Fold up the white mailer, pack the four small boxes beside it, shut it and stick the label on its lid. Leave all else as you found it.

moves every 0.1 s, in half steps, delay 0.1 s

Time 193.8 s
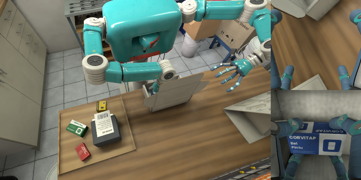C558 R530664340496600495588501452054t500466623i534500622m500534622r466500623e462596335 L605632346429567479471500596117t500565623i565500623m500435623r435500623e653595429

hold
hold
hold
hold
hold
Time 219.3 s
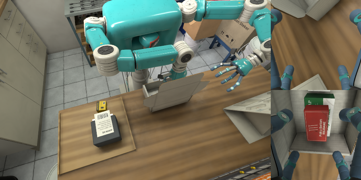C558 R548643346509599496547500588087t500450623i550500623m500550623r450500623e475589340 L605633346429567479471500596117t500565623i565500623m500435623r435500623e653595429

R375482480502508500500
R377480482502508500500e372490489
R375480482502508500500e370486501
R376484476502508500500e372492511
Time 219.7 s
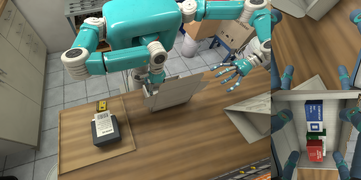C558 R518639341510599495553499585087t500450623i550500623m500550623r450500623e442586335 L605633346429567479471500596117t500565623i565500623m500435623r435500623e653596429

R379488468500508498500e374500521
R380494459500510498500e380500532
R381498455502512500500
R386500462504522497500
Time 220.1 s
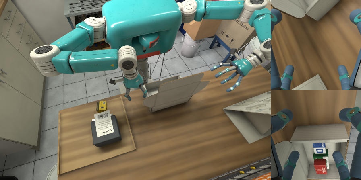C558 R496638333511599495559498581087t500450623i550500623m500550623r450500623e421586338 L605633346429567479471500596117t500565623i565500623m500435623r435500623e653595429

R393502479503538495500
R402506494503554491500
R408508507504568489500
R411510515506576489500
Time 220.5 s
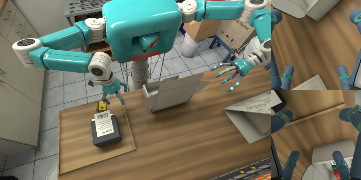C558 R471640329515599493585491552087t500450623i550500623m500550623r450500623e395587354 L605633346429567479471500596117t500565623i565500623m500435623r435500623e653596429

R412510517506578487500
R414512517506578487500
R412512517506578487500
R431508514505560491500
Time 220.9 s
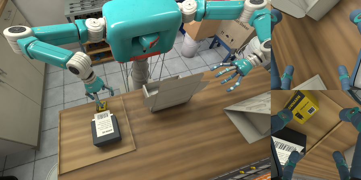C558 R455642332518598489598482504087t500450623i550500623m500550623r450500623e383585368 L605633346429567479471500596117t500565623i565500623m500435623r435500623e653596429

R467502508503530495500
R494498501
hold
hold
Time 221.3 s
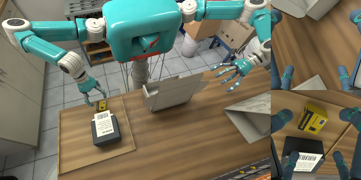C558 R448643332519597487596479483087t500450623i550500623m500550623r450500623e378583378 L605633346429567479471500596117t500565623i565500623m500435623r435500623e653596429

R507522493493504509500t500505500i495500500m500495500r505500500
R515548483491510518500
R519558479489512520500t500505500i495500500m500495500r505500500e530524436
R517554479489510518500t500505500i495500500m500495500r505500500
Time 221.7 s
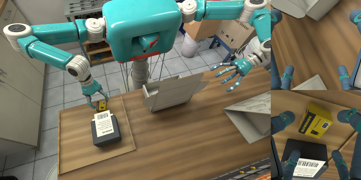C558 R450652329508598481597488478078t500455623i546500623m500546623r454500623e382587369 L605633346429567479471500596117t500565623i565500623m500435623r435500623e653595429

R512544486492506512500t500505500i495500500m500495500r505500500
R505538493t500504500i495500500m500495500r505500500
R501534496t500505500i495500500m500495500r505500500
R499530496t500505500i495500500m500495500r505500500
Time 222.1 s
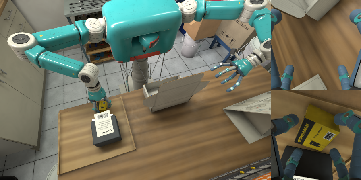C558 R452661327503597477597492476067t500460623i541500623m500541623r460500623e385591362 L605633346429567479471500596117t500565623i565500623m500435623r435500623e653595429

R500516498t500505500i495500500m500495500r505500500
Rt500504500i495500500m500495500r505500500
R500498502t500505500i495500500m500495500r505500500
Ri495500500m500495500r505500500
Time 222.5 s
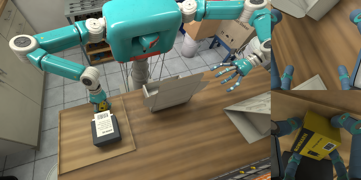C558 R452663326503597477597492476057t500465623i536500623m500536623r464500623e385592361 L605633346429567479471500596117t500565623i565500623m500435623r435500623e653595429

Rt500499500i500500499m500495500r501500500
Rt500499500m500495500
Rm500495500
Rm500495500r500500499
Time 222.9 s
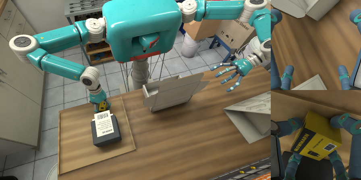C558 R452663326503597477597492476051t500466623i536500623m500530623r465500624e385592361 L605633346429567479471500596117t500565623i565500623m500435623r435500623e653595429

Rt500502500i497500500m500497499r504500499
Rt500507498i490500498m500491496r511500497
R498496502t500512496i484500496m500485494r517500495
R499484504t500512497i483500496m500484494r518500495
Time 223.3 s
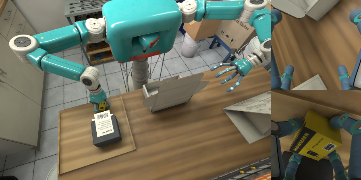C558 R452663326503597477597492476047t500467623i534500622m500528622r467500623e385592362 L605633346429567479471500596117t500565623i565500623m500435623r435500623e653595429

R499470506t500511497
R497464509r516500496
R496458511
R497430509
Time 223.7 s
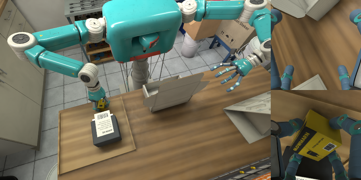C558 R451657328503597477597492476047t500468623i534500623m500528622r468500623e384589364 L605633346429567479471500596117t500565623i565500623m500435623r435500623e653595429

R505404507
R539418502500496500500
R576450495500490500500
R602472489500486502500e573502417
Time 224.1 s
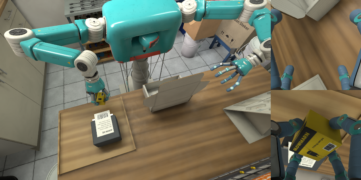C558 R459641328503597477598492480047t500468623i534500623m500528622r468500623e389585360 L605632346429567479471500596117t500565623i565500623m500435623r435500623e653595429

R610480490500486500500e588498418
R613484495500488500500
R612486501500488500500
R610490516
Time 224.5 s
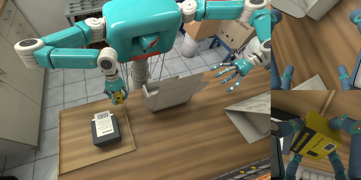C558 R483638327505597478599493489047t500468623i534500623m500528622r468500623e409586344 L605633346429567479471500596117t500565623i565500623m500435623r435500623e653596429

R611494530498494500500
R610498536
R607500535500496498500e609494474
R607508535500496498500
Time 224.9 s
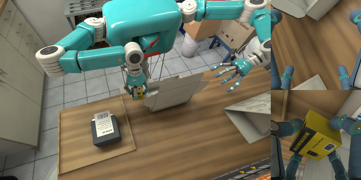C558 R507638334506597478599493493047t500468623i534500623m500528622r468500623e433585336 L605633346429567479471500596117t500565623i565500623m500435623r435500623e653596429

R607518533500496498500
R604526529500496500500
R596526526498496500500i484499495m501486495
R560516518
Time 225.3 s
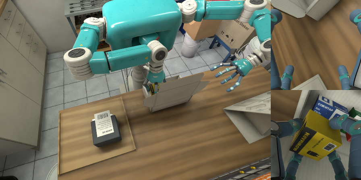C558 R529643340506597478600493495047t500468623i534500623m500528622r468500623e457588335 L605633346429567479471500596117t500565623i565500623m500435623r435500623e653596429

R519504507500498498500
R498496500
hold
R500500502
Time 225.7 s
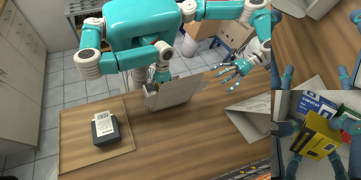C558 R532644341507597478600492496047t500468623i534500623m500528622r468500623e459589335 L605633346429567479471500596117t500565623i565500623m500435623r435500623e653596429

R494514501
R489532498500502500500
R491542497
R498544500
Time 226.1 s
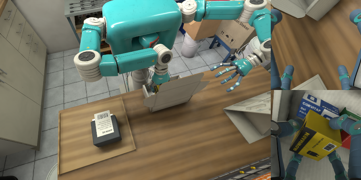C558 R531650340507597478600492495047t500468623i534500623m500528622r468500623e458592334 L605633346429567479471500596117t500565623i565500623m500435623r435500623e653596429

R498534502
R500520502i484499495m501486496r516499495
R500514502
R498510502
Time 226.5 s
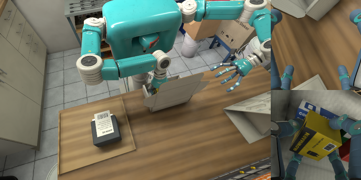C558 R531657341507597478600492495047t500468623i534500623m500528623r468500623e458596334 L605633346429567479471500596117t500565623i565500623m500435623r435500623e653596429

R498504502
hold
R500498500
Ri484499495m501486495r516499495
Rt500508498i488499497m501489497r512499497
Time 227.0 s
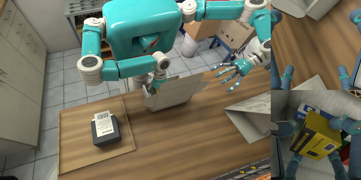C558 R531658341507597478600492495047t500468623i534500623m500528623r468500623e458597334 L605633346429567479471500596117t500565623i565500623m500435623r435500623e653596429

Rt500503499i496500499m500496499r504500499
Rt500499500i501500500m500501500r499500500
Rt500498500i502500500m500502500r498500500
Rt500497500i503500500m500503500r497500500
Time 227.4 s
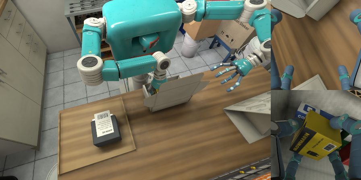C558 R531658341507597478600492495050t500466623i535500623m500529623r466500623e458597334 L605633346429567479471500596117t500565623i565500623m500435623r435500623e653596429

Rt500496500i504500500m500504500r496500500
Rt500495500i505500500m500510500r495500500
Ri503500500
Ri501500500
